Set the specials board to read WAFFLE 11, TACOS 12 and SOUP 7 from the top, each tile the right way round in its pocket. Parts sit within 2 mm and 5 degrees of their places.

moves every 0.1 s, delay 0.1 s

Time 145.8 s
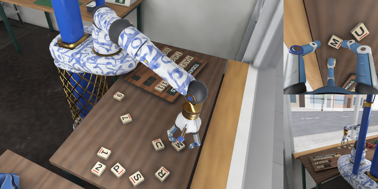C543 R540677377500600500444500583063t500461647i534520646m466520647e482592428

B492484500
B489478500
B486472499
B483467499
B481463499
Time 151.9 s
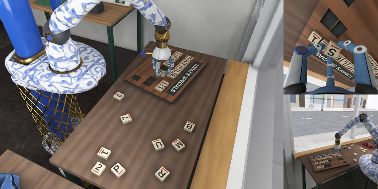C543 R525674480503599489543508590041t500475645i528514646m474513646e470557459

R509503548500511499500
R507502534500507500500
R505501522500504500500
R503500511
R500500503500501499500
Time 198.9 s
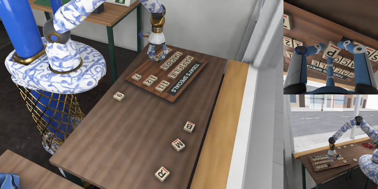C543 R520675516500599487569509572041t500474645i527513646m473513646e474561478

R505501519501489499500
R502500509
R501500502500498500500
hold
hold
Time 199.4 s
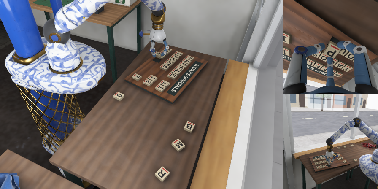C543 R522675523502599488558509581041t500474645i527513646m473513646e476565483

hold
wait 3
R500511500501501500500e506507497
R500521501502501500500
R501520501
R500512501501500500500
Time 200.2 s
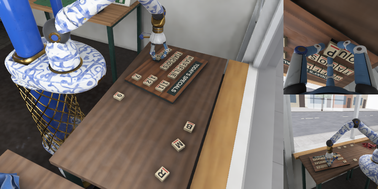C543 R522681523501599489559508581041t500474645i527513646m473513646e478568482

R499506500
R500503501
R500501503
R499500504501500500500
R499501502505500501500
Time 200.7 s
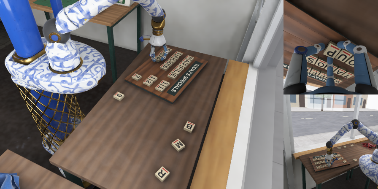C543 R522683524501599490559507581041t500474645i527513646m473513646e479570483

R500502499508500501500
R500503498508500501500t500497501i498501500m504501500
R500503498507500501500t500491502i504505501m499505501
R500502498t500488502i508507501m495507501
Rt500490501i508507501m494507501
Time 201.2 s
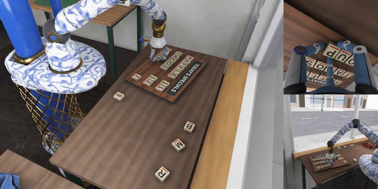C543 R522684524500600502559499581046t500470646i527514646m472513646e480570477

Rt500491501i506505500m494507501
Rt500492501i503502500m494506501
Ri501501500m495506501
R500501499499500500500t500494500m495505501
R499500498t500501500i498499500m500501501
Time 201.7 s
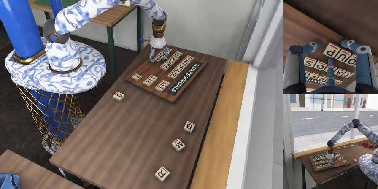C543 R522684524500600501559499581062t500461646i534520647m467520646e480570476

R499500498499500500500t500509500i493496500m507495501
R500501499t500512500i490494500m509493500
R500502500t500512500i491494500m510493500
Rt500503499i496497499m504497499
R499502499t500503498i493496497m507496497
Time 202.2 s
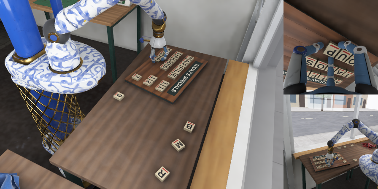C543 R522684523501600500559499581046t500471647i527515647m472516647e480570477

hold
Rt500504499i491496498m509495498
hold
hold
Ri492498498
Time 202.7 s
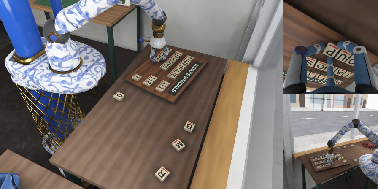C543 R522684523500600501559499581041t500475645i526512646m472514646e480570477

hold
hold
R499496500
R499490500
R500483500499500500500
R500479500497500500500
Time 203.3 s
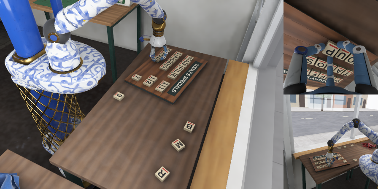C543 R522681523500600500559500581040t500475645i526512646m473513646e479568476

R501483500494500499500
R501489501492500499500
R501495501492500499500
R501498501494499499500
hold
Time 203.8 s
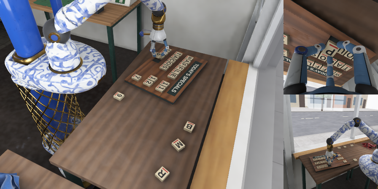C543 R522675523502599489559508581040t500475645i526512646m473512646e476565481

hold
hold
R499511499500499500500
R498521498500498500500
R498520499
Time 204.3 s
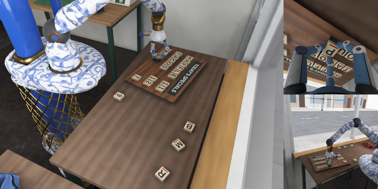C543 R522678523502599488558509581040t500475645i526512646m473512646e477566482

R499512500
R499506500
R500502501
R500500503501500499500
R500500504502500500500
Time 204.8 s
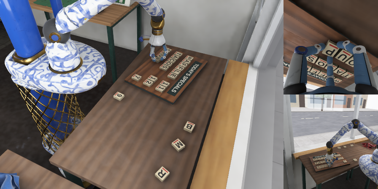C543 R522683523502599488557509582040t500475645i526512646m473512646e479569484

R500501502505500501500
R500503499508500501500
R500503497508500501500t500497501i496501499m505501499
R500502497506500501500t500491502i503505500m499504500
R500501498504500501500t500487502i508508501m495507500
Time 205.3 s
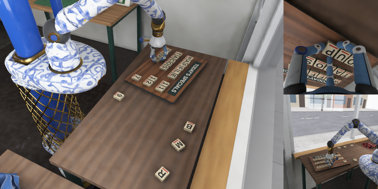C543 R522684524501600498557501582041t500473645i526512646m472512647e479569479

Rt500489501i508508501m494507500
Ri507506500m494507500
Rt500496500m496503500
R500500500i504503500m497502500
R500495500t500492500i506504500m492505500
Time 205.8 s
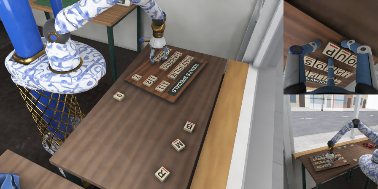C543 R522684524501600501557499582063t500461647i534520646m466520646e480569477

R499488499t500487500i510505500m486508500
R496481498t500485500i512507500m486508500
R491477497i510505500m491505500
R484468494
R476460491499499501500m499500500
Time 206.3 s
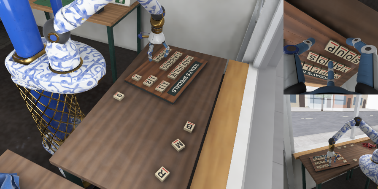C543 R519675523501600501557499582094t500445647i547527647m452528647e476564475

R467458488e469466484
R462461487500499501500
R464468486500499501500
R469475488
R477483492
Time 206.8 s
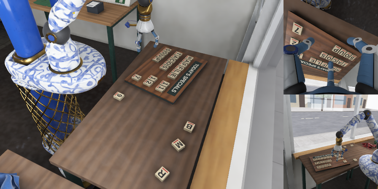C543 R502656516501600500555499583096t500444647i549528647m451528647e460547468

R485490495
R493495497
hold
R500500500
hold
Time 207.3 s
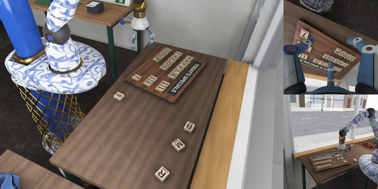C543 R497652514500600500555500583096t500444647i549528647m451528647e452541466

hold
R500500500500499500500
hold
hold
hold
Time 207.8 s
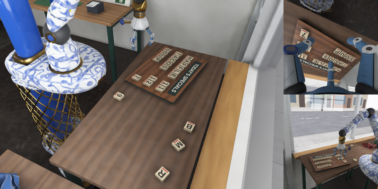C543 R497652514500600500555500584096t500444647i549528647m451528647e452542466

hold
hold
hold
hold
hold
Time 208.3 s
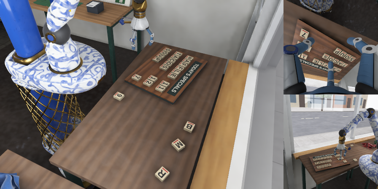C543 R497652514500600500555500584096t500444647i549528647m451528647e452542466

hold
hold
hold
hold
hold
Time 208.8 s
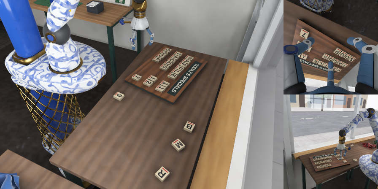C543 R497652514500600500555500584096t500444647i549528647m451528647e452542466

done
